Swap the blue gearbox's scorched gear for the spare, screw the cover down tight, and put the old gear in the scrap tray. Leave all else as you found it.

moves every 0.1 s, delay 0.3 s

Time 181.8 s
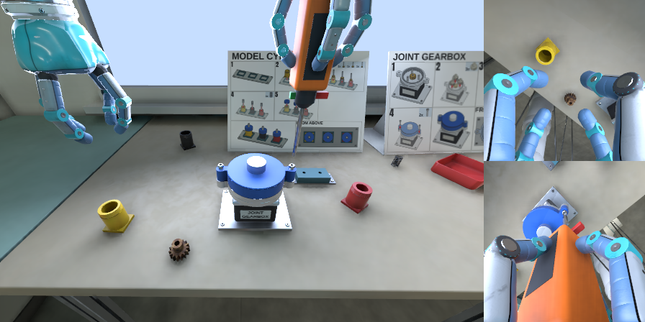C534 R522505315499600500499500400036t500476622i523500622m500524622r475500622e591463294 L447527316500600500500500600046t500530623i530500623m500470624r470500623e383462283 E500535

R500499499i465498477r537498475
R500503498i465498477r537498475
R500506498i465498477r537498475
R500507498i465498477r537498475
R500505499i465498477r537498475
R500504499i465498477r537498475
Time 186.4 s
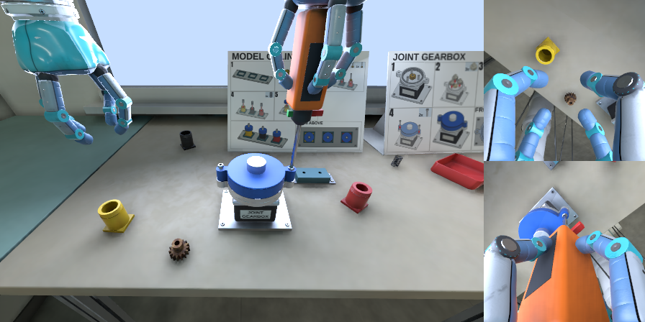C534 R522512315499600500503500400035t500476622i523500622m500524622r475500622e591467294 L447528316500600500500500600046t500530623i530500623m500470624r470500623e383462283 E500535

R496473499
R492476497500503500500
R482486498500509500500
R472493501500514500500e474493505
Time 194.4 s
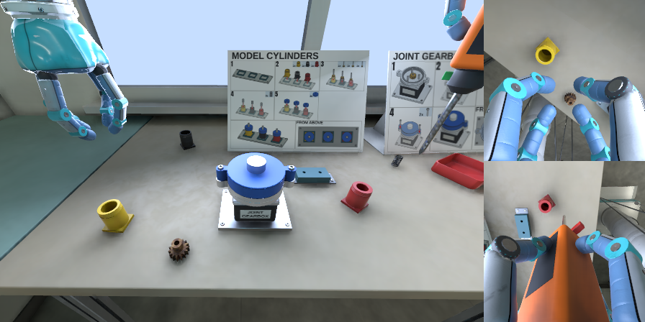C534 R569498304500600500424500434036t500476622i523500622m500524623r475500623e630457266 L447527316500600500500500600030t500522623i521500623m500478623r479500623e383461283 E500535

R555498492500509500500 L508505493
R555497491500509500500 L516511486
R555497491500509499500 L524517479
R555497492500509499500 L530521475
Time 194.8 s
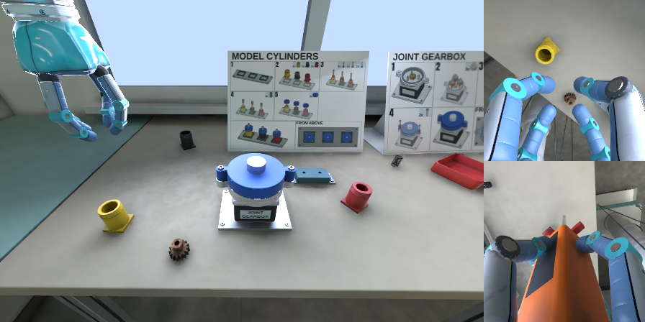C534 R594498300500600500416500446036t500476622i523500622m500524623r475500623e641453245 L449529315500600500500500600030t500522623i521500623m500478623r479500623e384462284 E500535

R554498492500509499500 L533523474
R554499491500510499500 L533523474
R552507492500510500500 L532524474
R545516492500510500500 L529525475
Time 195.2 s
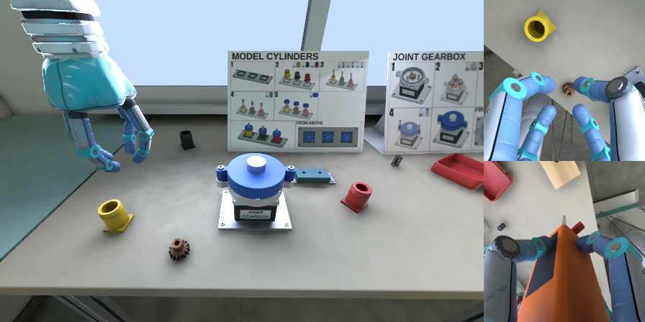C534 R618498297501600499409500458036t500476622i523500622m500524623r475500623e644448229 L461538305500600500500500600030t500522623i521500623m500478623r479500623e392469289 E500535

R528527495501510499500 L520527483e522520507
R511535498501508499500 L511529491e514519503
R501530499500506499500 L504524496e509514501
R499519499500504499500 L500516498500501500500e503512499
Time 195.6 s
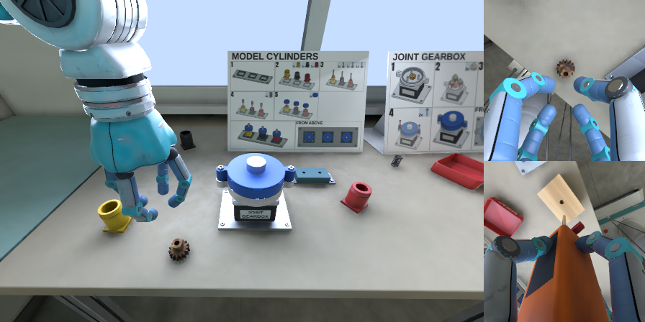C534 R636506294500600500404500472036t500476622i523500622m500524623r475500623e644446222 L473550295500600500500500600030t500522623i521500623m500478623r479500623e403478294 E500535

R500508499 L499507499e500507499
Le501501500
R499498499 L500499499
hold
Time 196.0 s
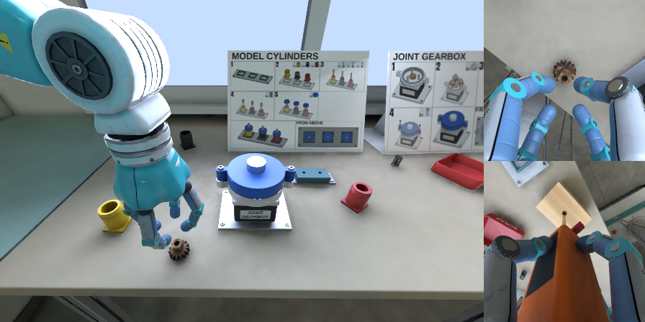C534 R637516294501600500402501478036t500476622i523500622m500524623r475500623e644448223 L474558294500600500501500600030t500522623i521500623m500478623r479500623e405482294 E500535

hold
hold
L499498500
hold
hold
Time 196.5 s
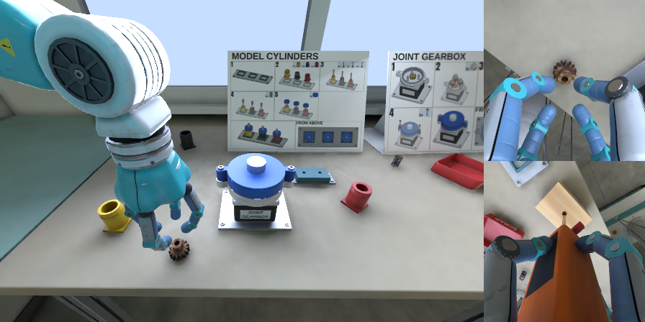C534 R637517294501600500402501478036t500476622i523500622m500524623r475500623e644448223 L474558294500600500501500600030t500522623i521500623m500478623r479500623e405482294 E500535

hold
R499504500
R498511500
R499513499
R500510499
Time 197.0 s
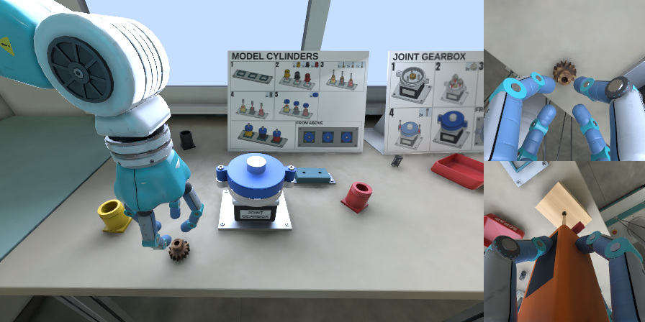C534 R637517294501600500402501478036t500476622i523500622m500524623r475500623e644449224 L474558294500600500501500600030t500522623i521500623m500478623r479500623e405482294 E500535

R499510499
R499512499 L500500499
R500517499 L500509499
R500521499 L500518499
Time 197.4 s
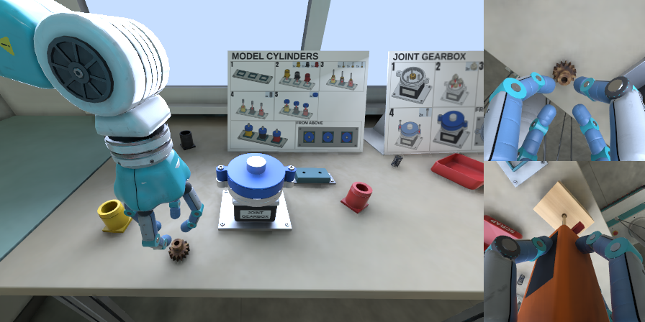C534 R637523294501600500402501478036t500476622i523500622m500524623r475500623e645451225 L474558294500600500501500600030t500522623i521500623m500478623r479500623e405482294 E500535

R500520499 L500520499
R500517499 L500517499
R500512499 L500514498
R500508499 L500511499
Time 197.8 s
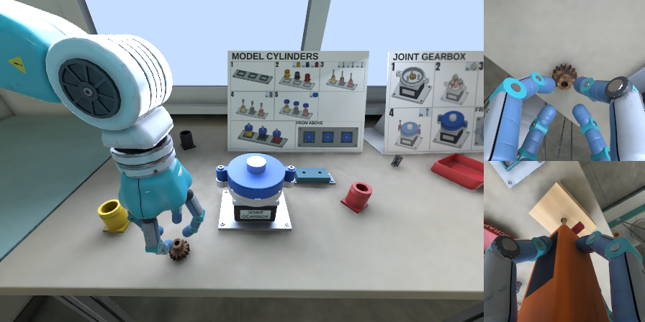C534 R636532294501600500402501478036t500476622i523500622m500524623r475500623e645454227 L474563294500600500501500600030t500522623i521500623m500478623r479500623e406487293 E500535

R500503499 L500506499
hold
hold
hold
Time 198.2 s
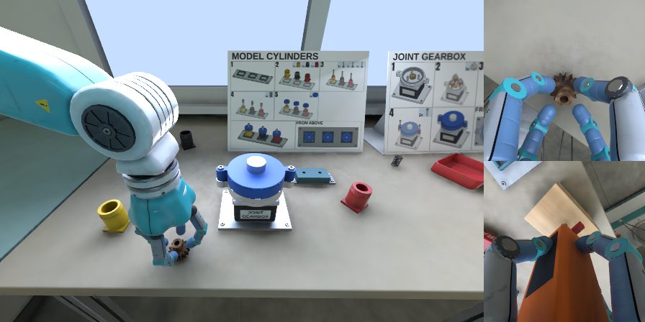C534 R637538294501600500402501478036t500476622i523500622m500524623r475500623e645456228 L474570294500600500501500600030t500522623i521500623m500478623r479500623e407490293 E500535

R499498499t500514494i480500491m500479491r521500491 Lt500495500i495500500m500504501r505500500
Rt500501500i499500500m500499500r501500500
Rt500499500i501500500m500501500r499500500 Li495500500m500504500r505500500
R500498499t500498500i502500500m500502500r498500500 Lt500495500i495500500m500506500r506500500
Rt500497499i503500499m500503499r497500499 Lt500495500i495500500m500506500r506500500
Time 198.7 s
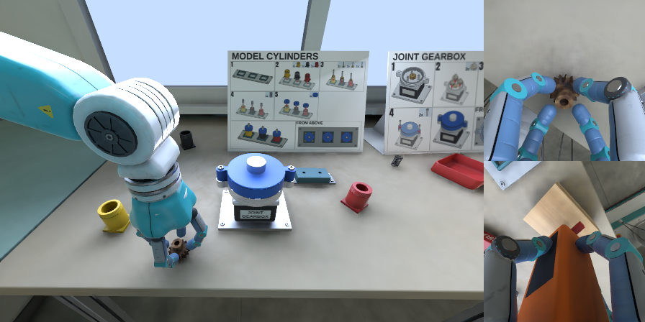C534 R636538294501600500402501478037t500475623i524500623m500525623r474500623e646456228 L474570294500600500501500600024t500518623i519500623m500480624r481500623e407490293 E500535

Rt500492500i509500500m500508500r493500500 Li495500500r506500500
Rt500489500i511500500m500511500r490500500 Lt500495500i495500500m500506500r506500500
Rt500492500m500509500r492500500 Lt500499500i498500499m500502499r503500499
Rt500496500 Lt500496498i493500496m500507496r508500496
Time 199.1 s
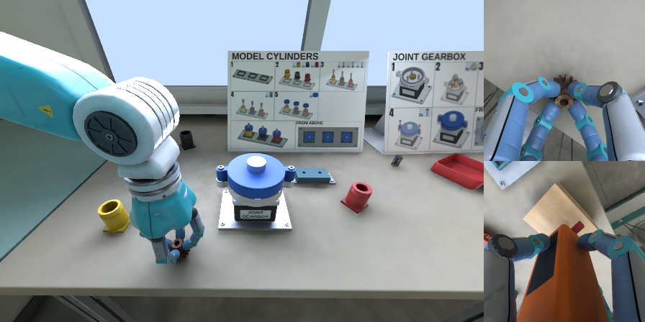C534 R636538294501600500402501478045t500470623i528500623m500529623r470500623e646456228 L474570294500600500501500600014t500513623i514500624m500486624r487500624e407490293 E500535

Lt500493495i488500493m500512493r512500492
Lt500491494i486500492m500514492r515500491
Lr514500492
Lt500492496
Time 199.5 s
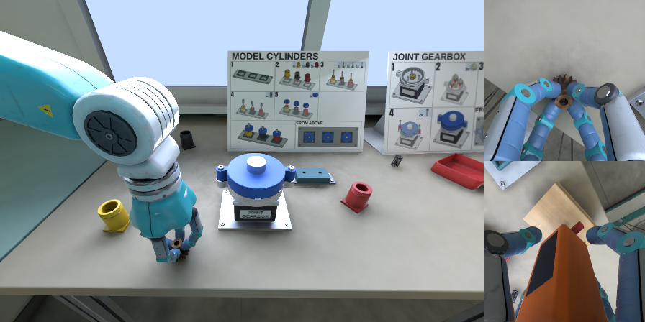C534 R636538294501600500402501478062t500463623i537500623m500538623r463500623e646456228 L474570294500600500501500600012t500512623i513500623m500487623r488500624e407490293 E500535

hold
R500495499
R500488499
R500478500 L500494499
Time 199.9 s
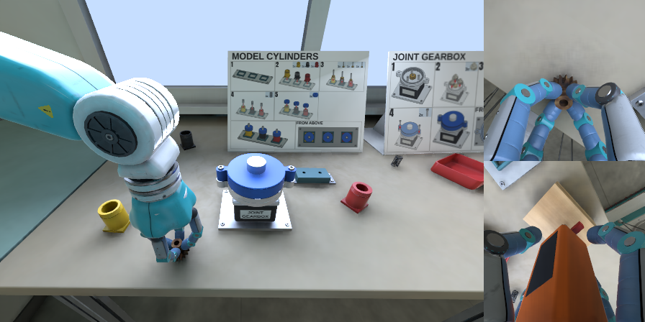C534 R636538294501600500402501478062t500463623i537500623m500538623r462500623e646456228 L474570294500600500501500600011t500512622i513500623m500488623r488500623e407490293 E500535

R500468500 L500486500
R500458500 L500475500
R499450499 L500464500
R494447501 L499456500
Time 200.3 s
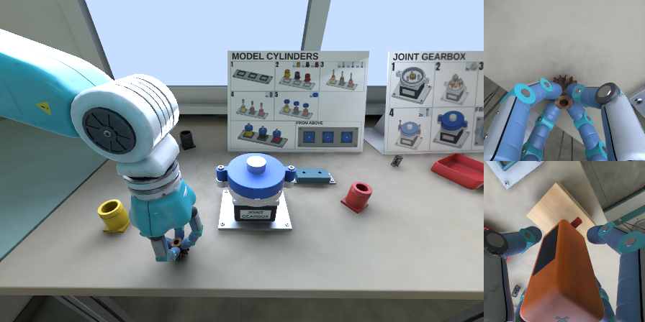C534 R637529294501600500402501478062t500463623i537500623m500538623r462500623e645452226 L474567294500600500501500600011t500512622i513500623m500488623r488500623e406489293 E500535

R485450503 L498451501e494467503
R476457505 L495449503
R471465507 L491449506
R473474506 L486451510
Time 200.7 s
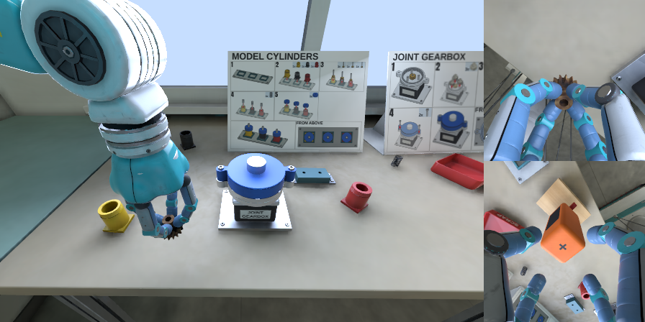C534 R634507295501600500402501478062t500463623i537500623m500538623r462500623e644447224 L474549295500600500501500600011t500512622i513500623m500488623r488500623e404477294 E500535

R480482504500500501500e499501511 L481454513
R488489502e499499506 L478456514
R495495500e499499504 L478456515
Re500500501 L478456515500499500500
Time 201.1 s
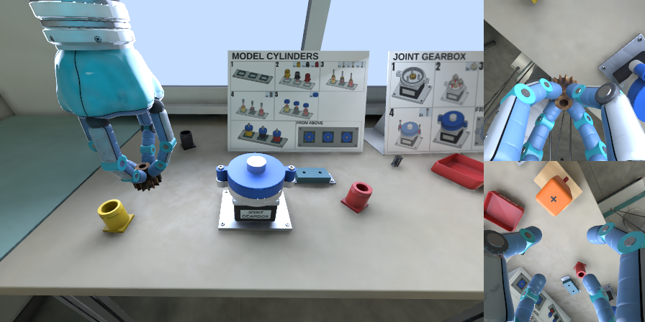C534 R623496298501600500402501478062t500463623i537500623m500538623r462500623e644448228 L468528299500600500501500600011t500512622i513500623m500488623r488500623e397463291 E500535

L477456516
L478458515
L481463513
L485471510
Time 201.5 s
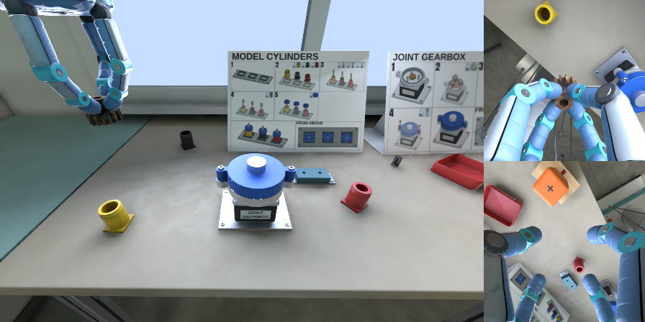C534 R622495298501600500402501478062t500463623i537500623m500538623r462500623e644448229 L458509306500600500500500600011t500512622i513500623m500488623r488500623e388453285 E500535

L490479507
L494487504
L497494501
hold
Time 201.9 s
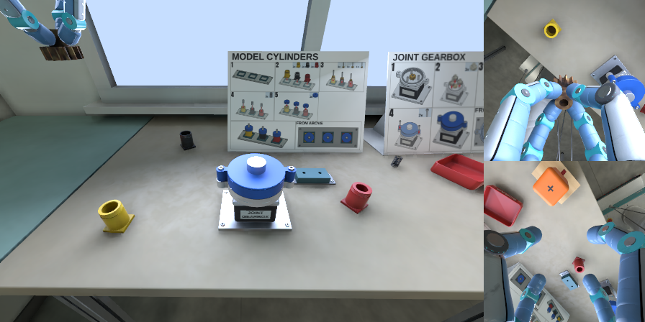C534 R622495298501600500402501478062t500463623i537500623m500538623r462500623e644448229 L451496310500600500501500600011t500512622i513500623m500488623r488500623e385448281 E500535

hold
hold
hold
B497500495
B490500481
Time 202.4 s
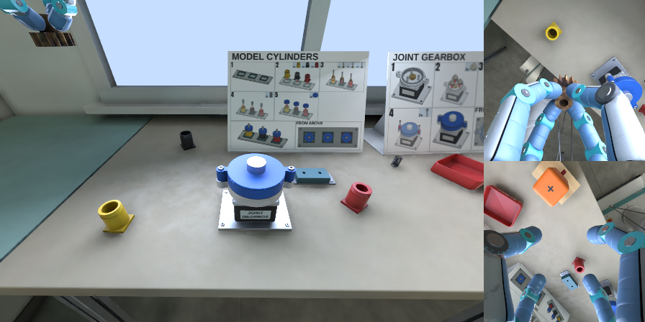C534 R622495298501600500402501478062t500463623i537500623m500538623r462500623e644448229 L451495311500600500501500600011t500512622i513500623m500488623r488500623e385447281 E500535

Li487501493m501512494r514501493 B482500463
R501497494 L501496495 B475500450
R501498496500501500500 L501497497 B473499444
R500499499 Li487501493r514501492 B476497445
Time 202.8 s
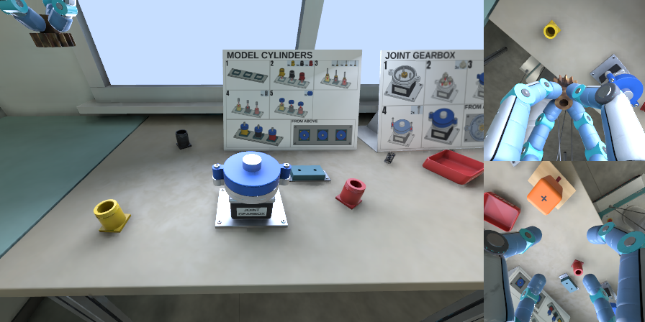C534 R622495298501600499402501478062t500463623i537500623m500538623r462500623e644448228 L451495311500600499501501600011t500512622i513500623m500488623r488500623e385447280 E500535

B483496453
B492496468
B498496477
R499499502 Li487501493m501512494r514501492 B499495477
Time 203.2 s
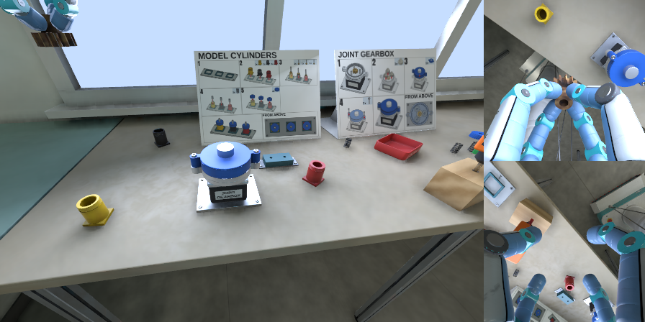C534 R622495298501600500402501479062t500463623i537500623m500538623r462500623e643448230 L451495311500600500501500600011t500512622i513500623m500488623r489500623e385447282 E500535

Li487501493m501512494r514501492 B500494469
Li487501493m501512494r514501492 B500493458
Li487501493m501512494r514501492 B500492450
R500499500 L500499500i487501493m501512494r514501492 B501491440
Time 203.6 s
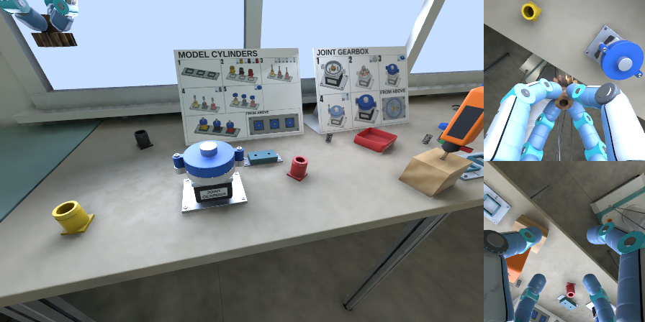C534 R622495298501600499402501479062t500463623i537500623m500538623r462500623e644448229 L451495311500600500501500600011t500512622i513500623m500488623r489500623e385447281 E500535

Li487501493m501512494r514501492 B502490432
R501499499 L501499500i487501493m501512494r514501492 B502488428
Li487501493m501512494r514501492 B502486428
Li487501493m501512494r514501492 B503483427
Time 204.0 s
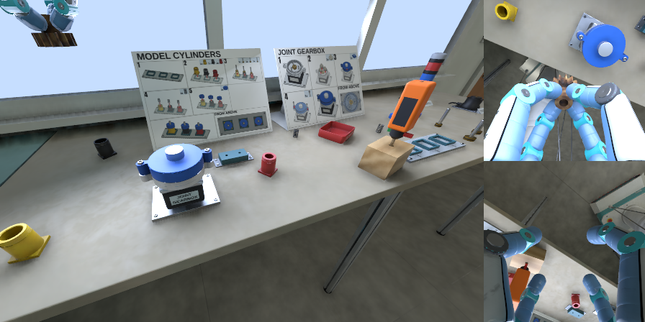C534 R622495298501600499402501479062t500463623i537500623m500538623r462500623e644448229 L451495311500600500501500600011t500512622i513500623m500488623r489500623e385447281 E500535

Li487501493m501512494r514501492 B504481427
Li487502493m501512494r514502492 B504479435
Li487502493m501512494r514502492 B503477445
Li487502493m501512494r514502492 B503475453
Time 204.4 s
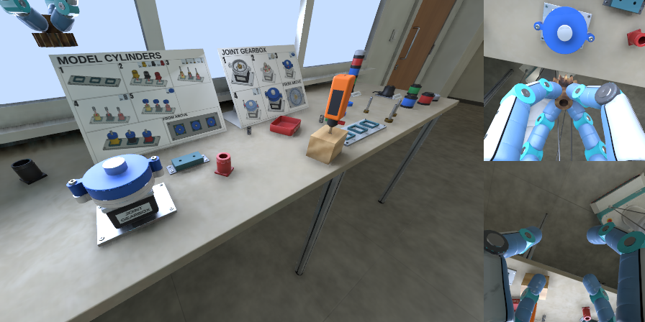C534 R622495298501600499402501479062t500463623i537500623m500538623r462500623e644448229 L451495311500600500501500600011t500512622i513500623m500488623r489500623e385447282 E500535

Li487502493m501512494r514502492 B503473459
Li487502493m501512494r514502492 B502471468
R500499501 Li487502493m501512494r514502492 B501470481
Li487502493m501512494r514502492 B501469487
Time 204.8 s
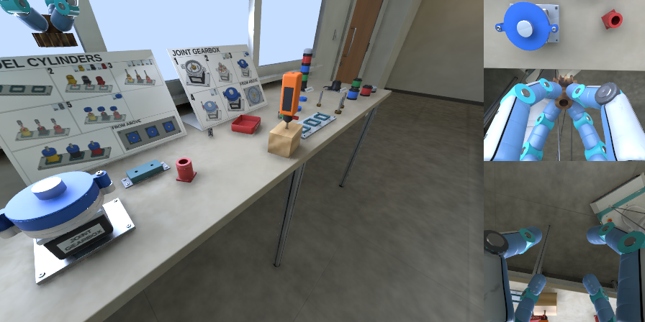C534 R622495298501600500402501479062t500463623i537500623m500538623r462500623e644448229 L451495311500600500501500600011t500512622i513500623m500488623r489500623e385447282 E500535

Li487502493m501512494r514502492 B505469489
Li487502493m501512494r514502492 B515468483
L501499501i487502493m501512494r514502492 B528467481
R501502506 Li487502493m501512494r514502492 B540469474
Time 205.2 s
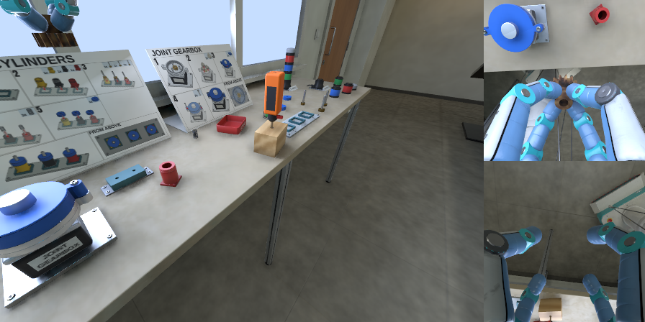C534 R622495298501600500402501479062t500463623i537500623m500538623r462500623e644448230 L451495311500600500501500600011t500512622i513500623m500488623r489500623e385447282 E500535

Li487502493m501512494r514502492 B550470464
Li487502493m501512494r514502492 B557469454
L502499501i487502493m501512494r514502492 B560468451
Li487502493m501512494r514502492 B560467450
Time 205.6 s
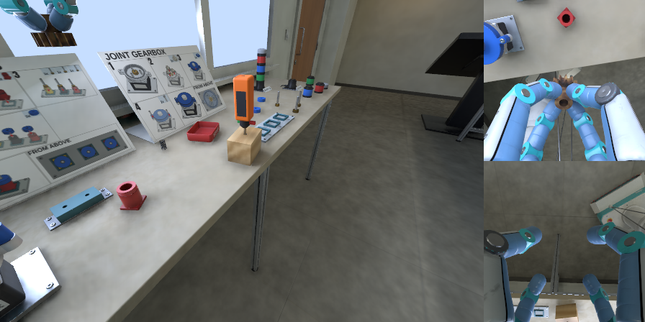C534 R622495298501600499402501479062t500463623i537500623m500538623r462500623e644448230 L451495311500600500501500600011t500512622i513500623m500488623r489500623e385447281 E500535

R501499499 Li487502493m501512494r514502492 B558466454
Li487502493m501512494r514502492 B552465464
Li487502493m501512494r514502492 B542464476
R500499499 L500498497i487502493m501512494r514502492 B529463489
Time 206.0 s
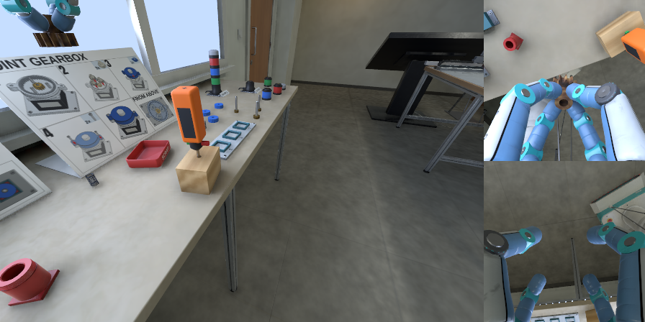C534 R622495298501600499402501479062t500463623i537500623m500538623r462500623e644448229 L451495311500600500501500600011t500512622i513500623m500488623r489500623e385447281 E500535

Li487502493m501512494r514502492 B516462505
R499497495501499500500 Li487502493m501512494r514502492
R499497496 Li487502493m501512494r514502492
L498498498i487502493m501512494r514502492
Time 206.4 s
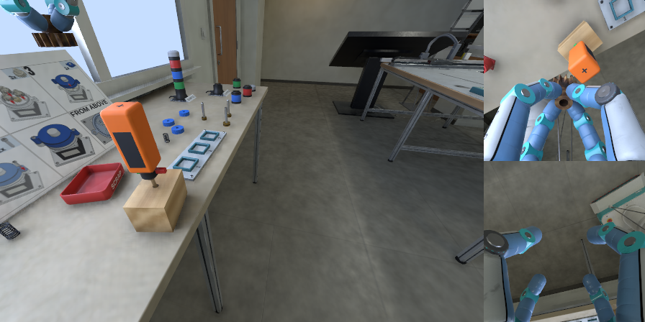C534 R622495298501600499402501479062t500463623i537500623m500538623r462500623e643448228 L451495311500600499501501600011t500512622i513500623m500488623r489500623e385447280 E500535

L500500501i487502493m501512494r514502492
Li487502493m501512494r514502492
Li487502493m501512495r514502493
Li487502493m501511495r514502493
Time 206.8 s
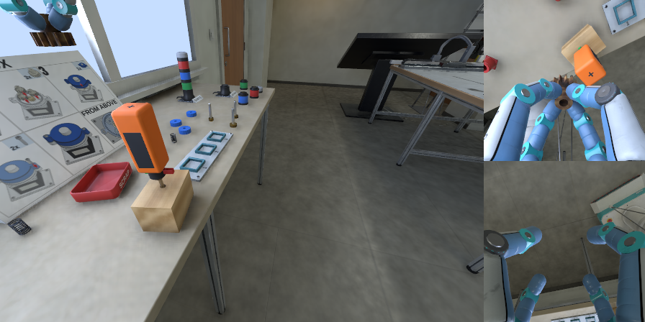C534 R622495298501600500402501478062t500463623i537500623m500538623r462500623e644448229 L451495311500600500501500600011t500512622i513500623m500488623r489500623e385447281 E500535

Li487502493m501512494r514502492
Li487502493m501512494r514502492
Li487502493m501512494r514502492
L495503502i487502493m501512494r514502492 B500500500
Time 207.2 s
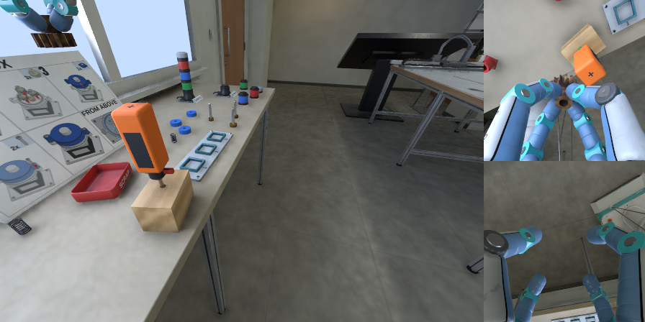C534 R622495298501600500402501478062t500463623i537500623m500538623r462500623e644448229 L451495311500600500501500600011t500512622i513500623m500487623r488500623e385447281 E500535

L487511507i487502493m501512494r514502492
L477520516i487502493m501512494r514502492
R502499495500501500500 L473526518500501500500i487502493m501512494r514502492
L470527517i487502493m501512494r514502492
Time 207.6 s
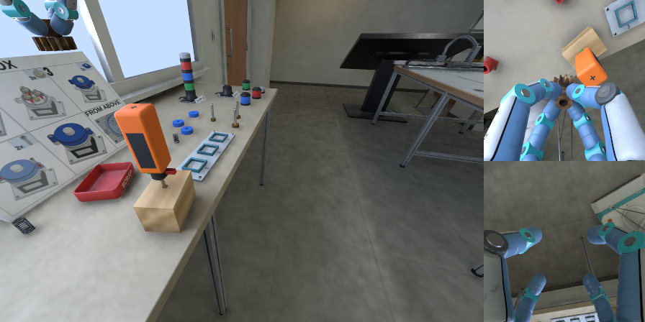C534 R622495298501600500402501478062t500463623i537500623m500538623r462500623e644448229 L449498313500600500501500600011t500512622i513500623m500487623r489500623e383449280 E500535

R501498497 L466530519i487502493m501512494r514502492
R499499503500499500500 L463532522500499500500i487502493m501512494r514502492
R499499504 L464532522i487502493m501512494r514502492
L467531520i487502493m501512494r514502492
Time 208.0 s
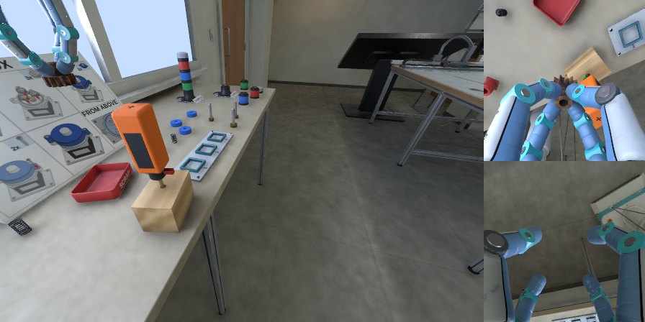C534 R622495297501600500402501479062t500463623i537500623m500538623r462500623e644448229 L435510322500600500501500600011t500512622i513500623m500487623r489500623e378456278 E500535

R500498498 L469533517i487502493m501512494r514502492
R499498499 L473538515i487502493m501512494r514502492
L479543514i487502493m501512494r514502492
L486543511i487502493m501512494r514502492
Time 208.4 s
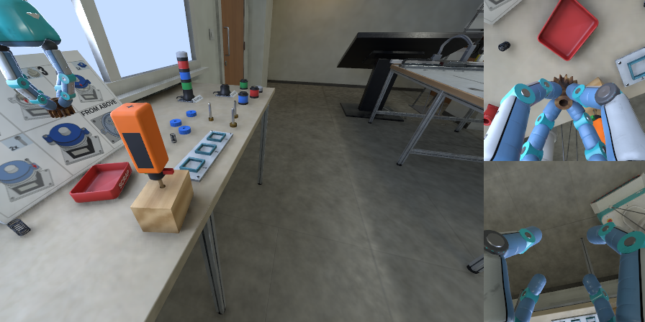C534 R622495298501600500402501478062t500463623i537500623m500538623r462500623e644448229 L420525331500600499501501600011t500512622i513500623m500487623r489500623e374463276 E500535

L491540507i487502493m501512494r514502492
L494532504i487502493m501512494r514502492
R500499499 L496522502i487502493m502512494r514502492
L498512501i487502493m502512494r514502492
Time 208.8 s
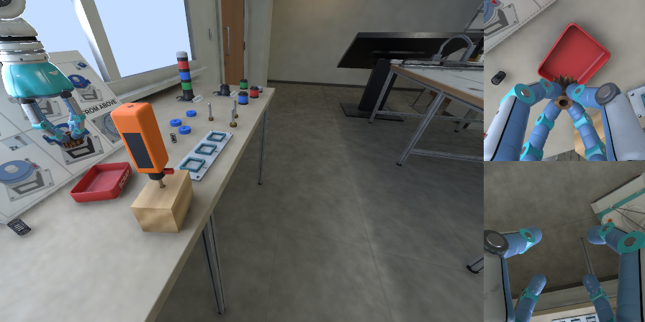C534 R622495298501600500402501478062t500463623i537500623m500538623r462500623e644448229 L413544337500600499501501600011t500512622i513500623m500487623r489500623e376473277 E500535

L499504500i487502493m502512494r514502492
L500500500501500500500i487502493m502512494r514502492
Li487502493m502512493r514502492
L500498499i487502493m502512493r514502492
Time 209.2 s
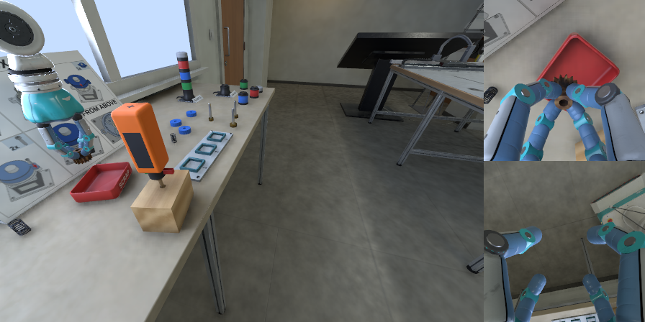C534 R622495298501600500402501478062t500463623i537500623m500538623r462500623e644448229 L412551338500600500500500600011t500512622i513500623m500487623r489500623e377476278 E500535

L504502499i487502493m502512494r514502492e503499503
L510510499i487502493m502512494r514502492
L513517499i487502493m502512494r514502492
L510522499i487502493m502512494r514502492
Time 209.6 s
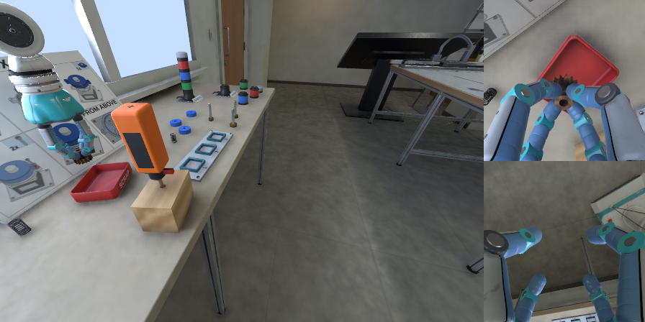C534 R622495298501600500402501478062t500463623i537500623m500538623r462500623e644448229 L413552338500600500500500600011t500512622i513500623m500488623r489500623e377476278 E500535

L506522499i487502493m502512494r514502492
L502520499i487502493m502512494r514502492
L501516499i487502493m502512494r514502492
L500512499i487502493m502512494r513502492
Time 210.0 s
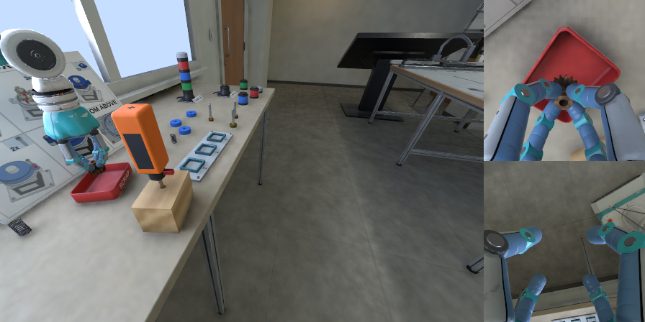C534 R622495298501600500402501478062t500463623i537500623m500538623r462500623e644448229 L417562338500600500500500600011t500512622i513500623m500487623r489500623e381482280 E500535

L500509499i487502493m502512494r513502492
L499508499i487502493m502512494r514502493
L500505499i486502493m502512494r514502493
Li486502493m502512494r513502493
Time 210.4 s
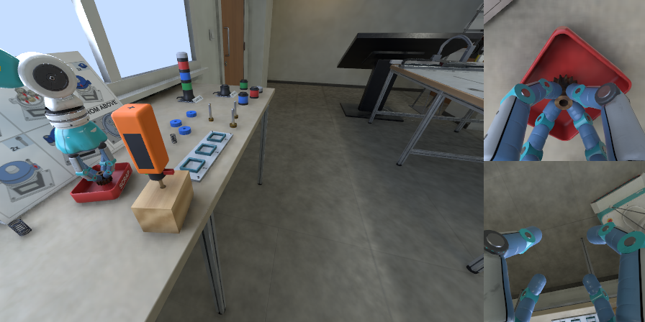C534 R622495298501600500402501478062t500463623i537500623m500538623r462500623e644448229 L417568338500600500500500600011t500512622i513500623m500487623r488500623e382485281 E500535

L500501499i487502493m502512494r514502492
Li487502493m502512494r513502492
Li487502493m502512494r513502493
L500500499t500496498i493501497m501506497r507501497
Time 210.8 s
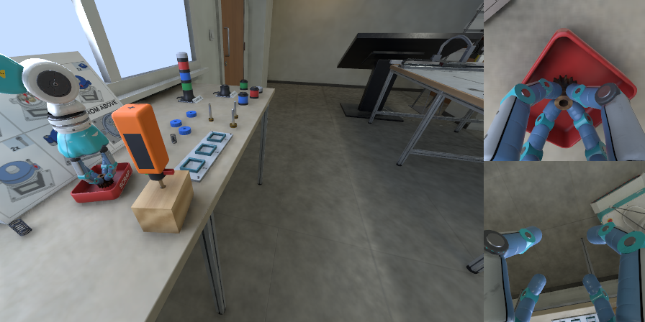C534 R622495298501600500402501478062t500463623i537500623m500538623r462500623e644448230 L417570338500600500500500600011t500512622i513500623m500487623r489500623e382486281 E500535

L500499499t500500501i500500501m500501500r500500501
Lt500502500i502500500m500498500r499500500
Lt500503500i503500500m500497500r498500500
L501496499t500504499i504500499m500496499r497500499
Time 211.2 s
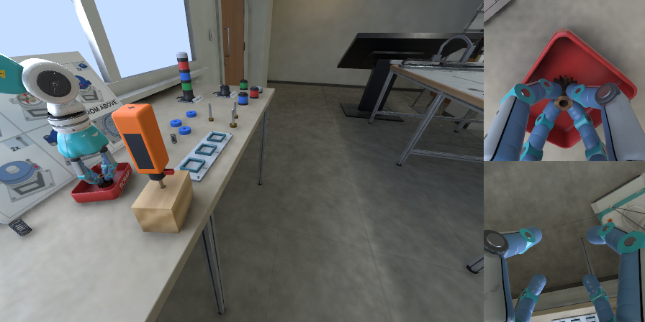C534 R622495298501600500402501478062t500463623i537500623m500538623r462500623e644448229 L417569338500600500500500600012t500512623i513500623m500487623r488500623e382486281 E500535

L501490499t500508500i508500500m500492500r490500500
L500482500t500514500i514500500m500486500r484500500
L499476500
L500468500t500508500m500491500
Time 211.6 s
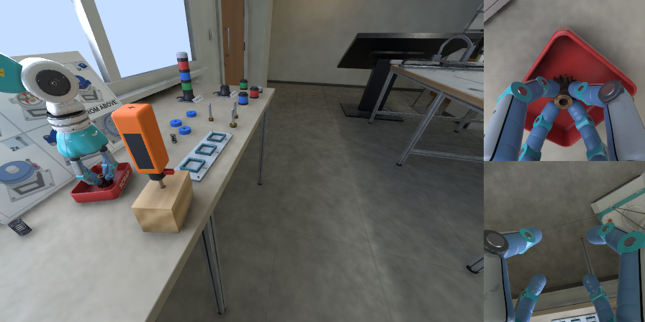C534 R622495298501600500402501478062t500463623i537500623m500538623r462500623e644448229 L417568338500600500500500600021t500517623i517500623m500483623r484500623e382485281 E500535

L500459500
L500454499
L500453499
L500456500
